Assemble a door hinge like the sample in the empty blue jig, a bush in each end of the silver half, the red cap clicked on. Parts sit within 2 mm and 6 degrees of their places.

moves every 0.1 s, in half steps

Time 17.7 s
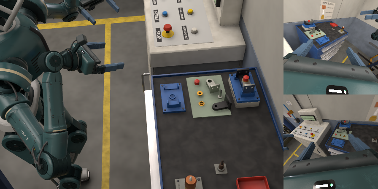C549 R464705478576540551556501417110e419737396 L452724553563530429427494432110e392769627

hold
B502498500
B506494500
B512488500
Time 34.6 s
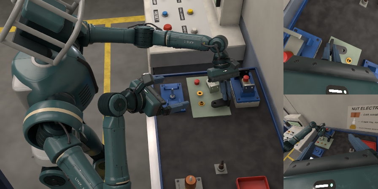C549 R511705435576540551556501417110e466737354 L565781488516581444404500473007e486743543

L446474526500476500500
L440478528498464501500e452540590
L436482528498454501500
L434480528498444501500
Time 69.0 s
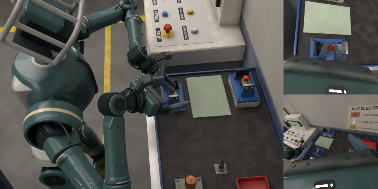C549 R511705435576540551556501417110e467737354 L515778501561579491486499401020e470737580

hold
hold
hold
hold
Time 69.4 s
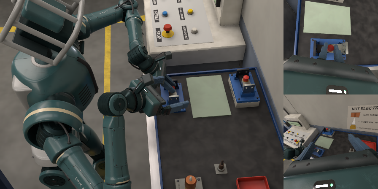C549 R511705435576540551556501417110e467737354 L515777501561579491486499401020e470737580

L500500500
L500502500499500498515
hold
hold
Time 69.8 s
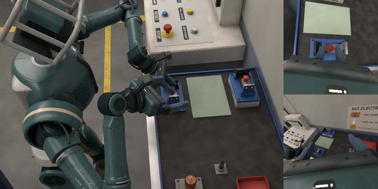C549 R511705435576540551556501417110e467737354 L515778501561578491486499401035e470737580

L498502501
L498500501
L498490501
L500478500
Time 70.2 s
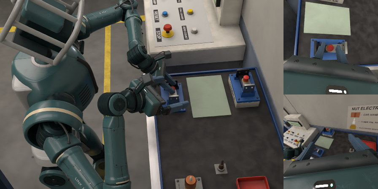C549 R511705435576540551556501417110e467737354 L515776501561578491486499401035e469737580

L496460502
L492444501501500502540
L479432502500500500540
L467430503500500500540
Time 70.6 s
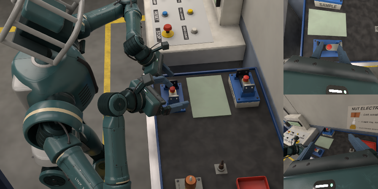C549 R511705435576540551556501417110e467737354 L512764501561579491486499401050e470732580

L455428506500500500540
L449430507502500499540e502454504
L455444506502498499540
L467458505501498502537
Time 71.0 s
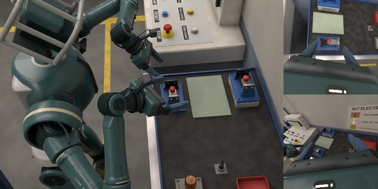C549 R511705435576540551556501417110e467737354 L502750502562578491487499401086e471723581

L481476502
L490488502
hold
L500498500
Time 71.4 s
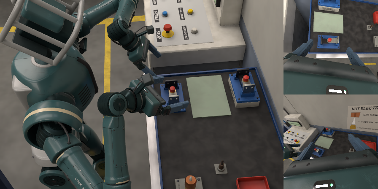C549 R511705435576540551556501417110e467737354 L500748503561579491487499401110e471721581

hold
hold
hold
hold
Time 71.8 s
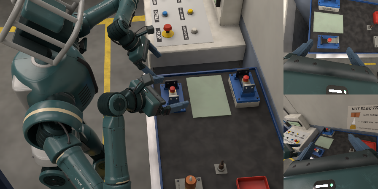C549 R511705435576540551556501417110e467737354 L500748503561579491487499401110e471721581

hold
hold
hold
hold
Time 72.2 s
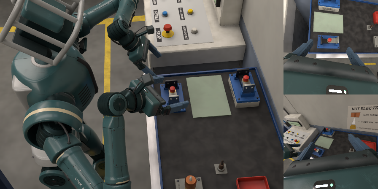C549 R511705435576540551556501417110e467737354 L500748503561579491487499401110e471721581

done
